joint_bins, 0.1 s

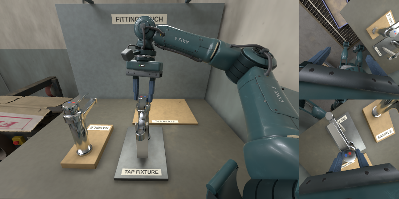R joints 128 52 -103 91 -57 105 -84, 427 -263 195, -9 14 -99, 81 59 1, 41. L joints 158 21 -126 77 -31 104 -138, 391 143 337, 0 0 -100, 0 -100 0, 110. Torso joints 260. Base. Head -36 26. Camera 104 -54 371, 73 -53 -43, -59 -81 0

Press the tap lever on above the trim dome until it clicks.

128 128 128 128 128 128 128 73 128 128 128 128 128 128 128 255 128 128 128 128 128 128
